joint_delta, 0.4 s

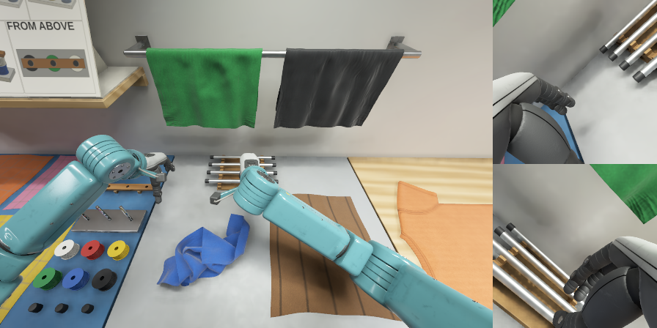R joints 48 7 -57 103 -13 -87 57, 565 -4 849, 34 0 -94, 94 0 34, 23, tips 15 28 124, 21 65 125, 4 67 125. L joints 44 41 -33 116 31 -88 41, 539 240 853, 0 0 -100, -100 0 0, 96, tips 15 12 123, 21 -106 124, 4 -106 125. Torso joints 232. Base. Head 0 45. Camera 181 0 1288, 71 0 -71, 0 -100 0

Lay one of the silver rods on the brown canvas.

R502487496464493524509503t500498500i500503500m500501501 B500500500 E500500
